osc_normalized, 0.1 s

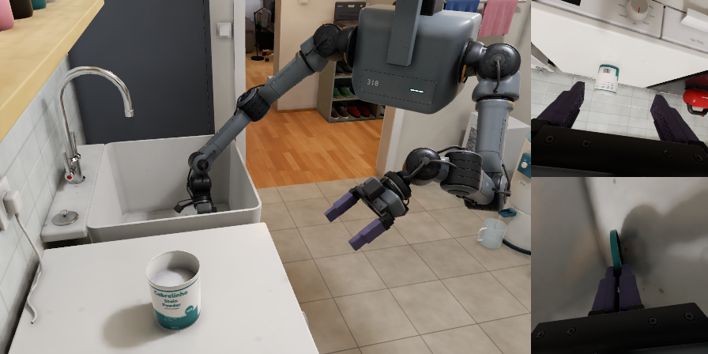R 469 -445 626, 49 56 -67, -44 -50 -75, 9. L 633 98 1008, 68 -48 -56, 58 82 0, 94. Base. Camera 1322 353 1525, -73 -48 -49, -56 83 2

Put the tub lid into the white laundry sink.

[0.005, 0.004, -0.006, 0.006, -0.004, 0.012, -0.03, 0.000, 0.000, 0.000, 0.000, 0.000, 0.000, -1.00, 0.000, 0.000, 0.000]
